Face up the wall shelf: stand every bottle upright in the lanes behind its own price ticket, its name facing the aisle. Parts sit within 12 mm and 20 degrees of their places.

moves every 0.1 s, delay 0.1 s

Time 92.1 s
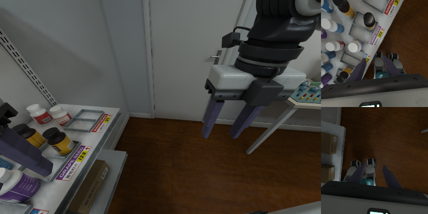C539 R538560295500600501600500499064e611511291 L434560269500600500587500549063e374505226 E486539

B547500499
B537500500
B522500500
B507500501
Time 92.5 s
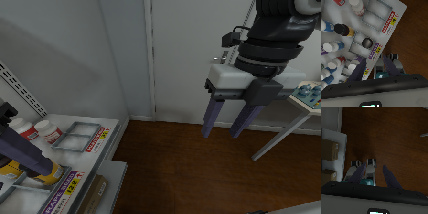C540 R538560295500600500600500499064e611511291 L434560269500600500587500549063e374505225 E486539

B499500506
B497500514
B499500522
B500500530
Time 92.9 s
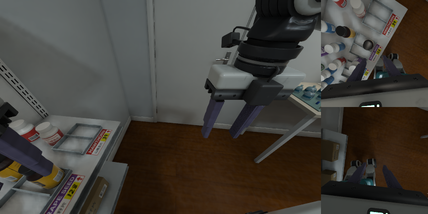C539 R538560295500600500600500499064e610511292 L434560269500600500587500549063e374505224 E486539

L499500500500499500500 B501500538
R499500500 L499500499 B501500545
B500500551
B500500557
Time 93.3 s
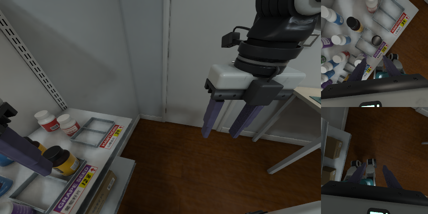C540 R538560295500600500600500499064e609511293 L434560268500600500587500549063e374505222 E486539

B500500563
B500500568
B500500572
L500500499 B500500576
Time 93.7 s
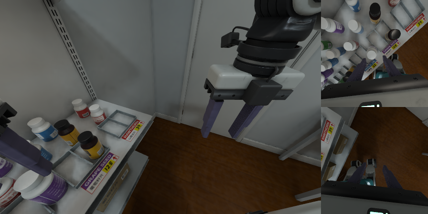C540 R538560295500600500600500499064e608511294 L434560268500600500587500549063e374505221 E486539

B500500579
B500500580
B500500581
B500500581
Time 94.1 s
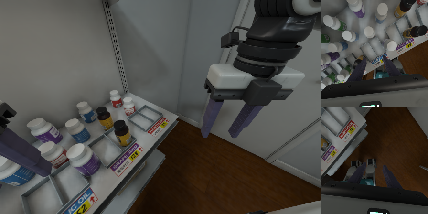C540 R538560295500600500600500499064e608511294 L434560268500600500587500549063e373505221 E486539

B500500581
B500500579
B500500577
B500500574
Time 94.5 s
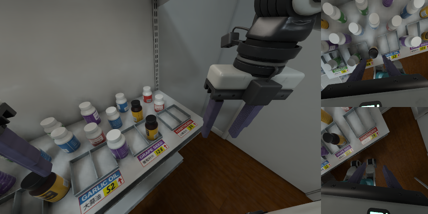C540 R538560295500600500600500499064e610511291 L434560268500600500587500549063e374505225 E486539

B500500570
B500500565
B500500560
B500500554
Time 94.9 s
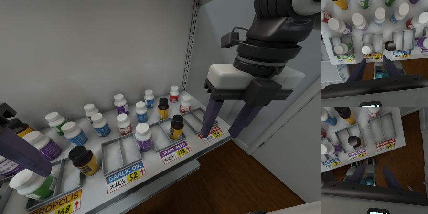C540 R538560295500600500600500499064e609511293 L434560268500600500587500549063e374505222 E486539

B500500548
B500500541
B500500533
L501500501 B500500525
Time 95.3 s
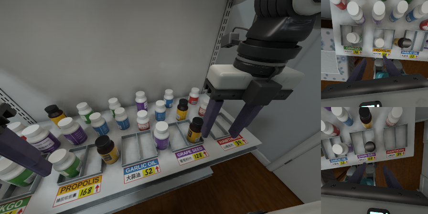C540 R538560295500600500600500499064e610511292 L434560268500600500587500549063e374505224 E486539

R501500500 B500500518
B500500510
hold
hold
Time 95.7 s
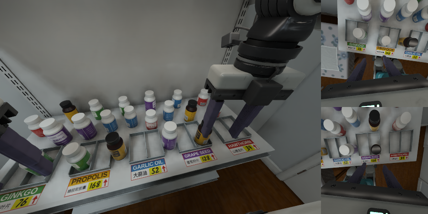C540 R538560295500600500600500499064e611511291 L434560269500600500587500549063e374505225 E486539

E501501
E513510
E532525
E545536
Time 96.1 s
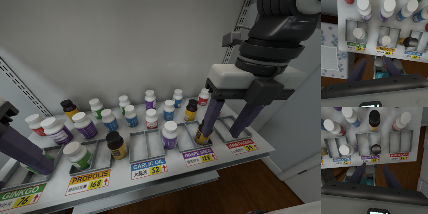C541 R540559294500600500600500496064e612511288 L435559271500600500588500547063e374504229 E487541

E541532
hold
hold
hold
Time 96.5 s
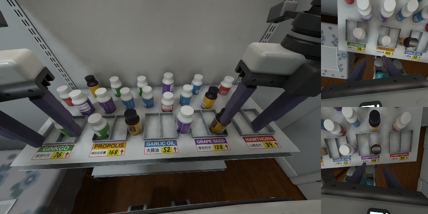C548 R549557289500600500598500480064e620508271 L442557282500600500595500532063e375502250 E496548

hold
hold
hold
R499500500500499500494 L500500500500500500492
R498500501500496500500 L499502501
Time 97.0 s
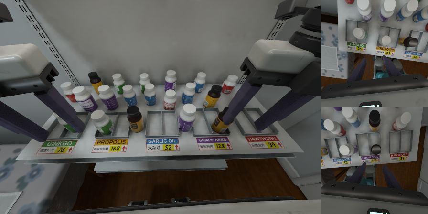C548 R550557288500600500598500480064e620508270 L443557282500600500595500532063e375502251 E497548

R496500503500490500500 L497504503
R488501507500476500500 L491503509499500499500
R479501512500462500500 L485501515497501499500
R469501519500453500500 L478501523496501499500
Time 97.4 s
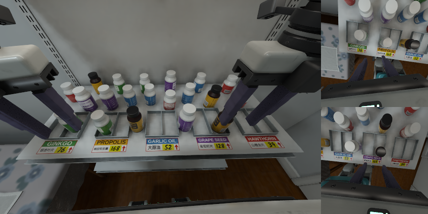C548 R546557291500600500600500507058e618508273 L440558285500600499595500531055e374504251 E497548

R462502524500449500500e466498534 L473500529496501498500
R460502524500448500500e463499532 L471501530496501498500
R463502522500448500500e464502528 L473502528496501499500
R471502518501451500500 L478505523497501500500
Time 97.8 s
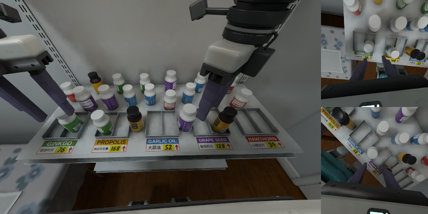C548 R528558301501600499559500581058e600508290 L427558298504600491595499530055e373509253 E497548

R479501513501457501500 L484507517498501500500
R488500507500470501500 L491506510499501500500
R494500504500484500500e496498502 L496503506
R498501501501494500500e500494498
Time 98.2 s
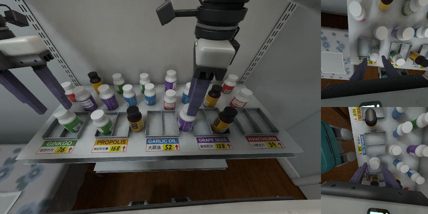C548 R522558305500600499518501598058e594510295 L422561303504599488596500528055e373510254 E497548

R500500500
hold
hold
R500508500 L500509500
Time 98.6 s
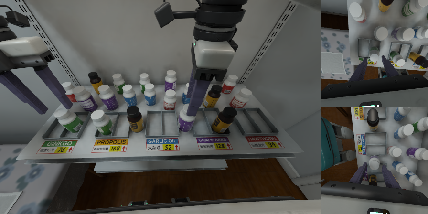C548 R522558305500600500515500599058e593509295 L422561304504599489596500529055e373510255 E497548

R500516500 L500517500
R500516500 L500517500
R500512500 L500513500e499501499
R500507499 L500507499
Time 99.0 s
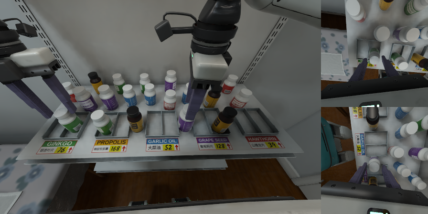C548 R521565305500600500515500599058e594512295 L422568304504599488596500529055e372513254 E497548

L500502500500500500500
hold
R500500501500499500460 L500500500500500500460
R500499500500499500460 L500500500500500500460
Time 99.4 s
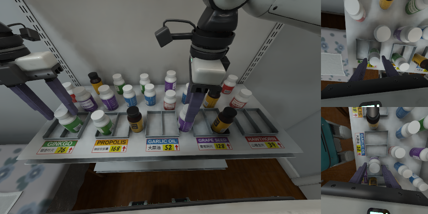C548 R521565305500600500515500599058e594512295 L422568304504599488596500529055e372513254 E497548

R500499500500500500460 L500499500500500500460
hold
R500500500500500500460 L500500500500500500460
L500500500500500500490
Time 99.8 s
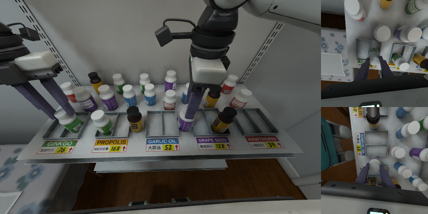C548 R521565305500600500515500599039e594512296 L422568304504599488596500529035e372513254 E497548

R500499500 L500499500500500500490
R500494500 L500494500500500500490
R500487500 L500487500500500500490
R500479500 L500483500
R500472500 L500482499
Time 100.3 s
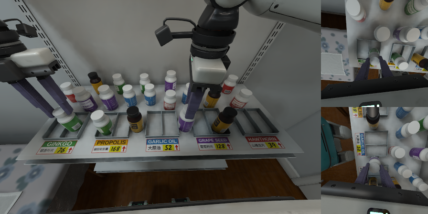C548 R521565305500600500515500599039e594512295 L422564303504599488596500529035e373511254 E497548

R500471500 L500488498
R500476500501500501500
R499482500
hold
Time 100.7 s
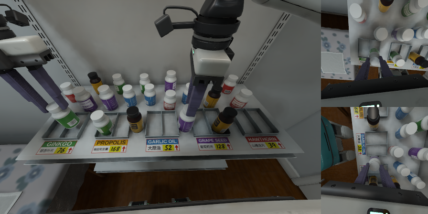C548 R522559305500600500515500599018e594509295 L422561304504599488596500529035e373510255 E497548

hold
hold
hold
hold
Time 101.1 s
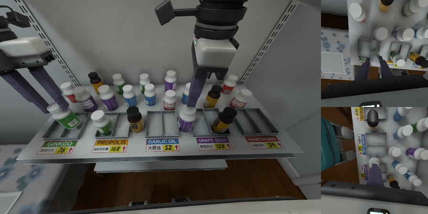C548 R521558305500600500515500599000e593509295 L422561304504599488596500529035e373510254 E497548

R500500500500500500540
R500501500500500500540
R500509500500500500540
R500517499500500500540
R500518499500500500540
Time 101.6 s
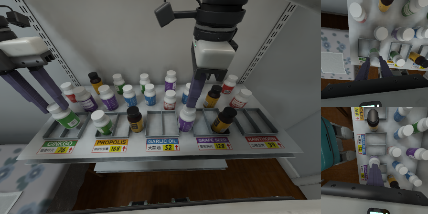C548 R521559305500600500515500599000e594510295 L422561304504599488596500529035e373510255 E497548

R501515500500500500540
R499516492497499500465
hold
hold
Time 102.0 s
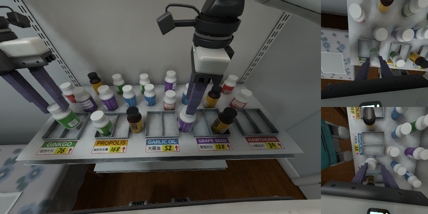C548 R522561308500600502515498599051e594512295 L422561304504599488596500529035e373510254 E497548

hold
R500515498500500499500
hold
hold
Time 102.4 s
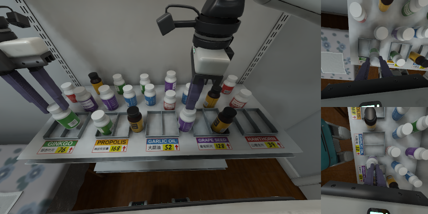C548 R522561307500600503515497599000e594511295 L422561304504599488596500529035e373510254 E497548

hold
R499513490
R499506490
R499499490
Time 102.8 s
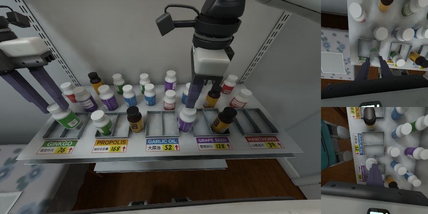C548 R522561307500600503515497599000e594511295 L422561304504599488596500529035e373510254 E497548

R499491492
R500487498
hold
R500499500
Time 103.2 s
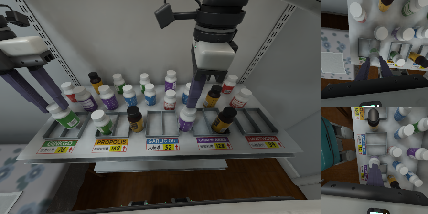C548 R522558305500600500515500599000e593510295 L422561304504599488596500529035e373510255 E497548

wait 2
R500500500500500500540
R500500500500500500540
R500500500500500500540
R500500500500500500540
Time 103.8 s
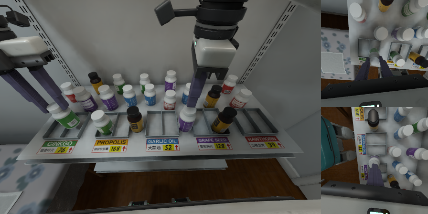C548 R521558305500600500515500599000e593510295 L422561304504599488596500529035e373510255 E497548

R500500500500500500540
R500500500500500500537
hold
hold
